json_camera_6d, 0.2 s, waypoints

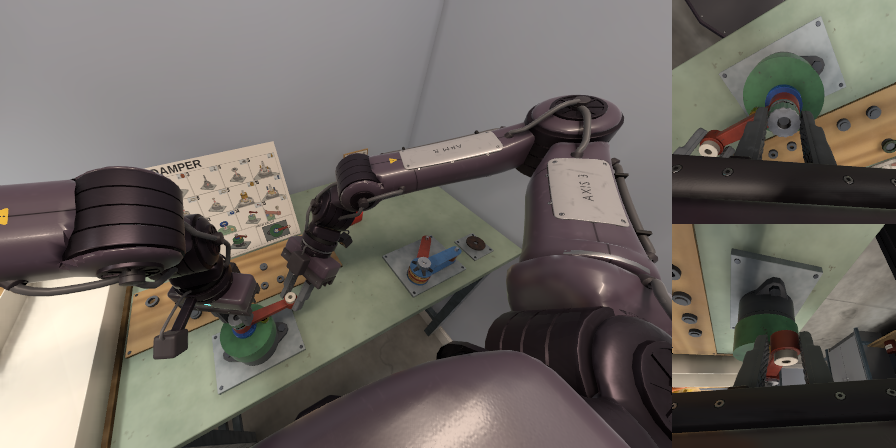R -91 155 469, -42 87 26, 73 50 -47, 29. L -182 170 410, -1 69 72, -99 -8 7, 31. Base. Camera 571, 0 -69 -73
{"right": {"position": [-0.091, 0.155, 0.469], "rotation": [0.541, 0.011, 0.841, 0.728, 0.495, -0.474], "gripper": 0.029}, "left": {"position": [-0.182, 0.170, 0.410], "rotation": [-0.104, 0.719, -0.687, -0.995, -0.078, 0.068], "gripper": 0.031}, "base": [0.000, 0.000, 0.000]}

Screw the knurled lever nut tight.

{"right": {"position": [-0.092, 0.155, 0.469], "rotation": [0.543, 0.004, 0.840, 0.727, 0.499, -0.472], "gripper": 0.029}, "left": {"position": [-0.181, 0.170, 0.410], "rotation": [-0.669, 0.536, -0.515, -0.743, -0.489, 0.457], "gripper": 0.000}, "base": [-0.001, 0.000, 0.001]}
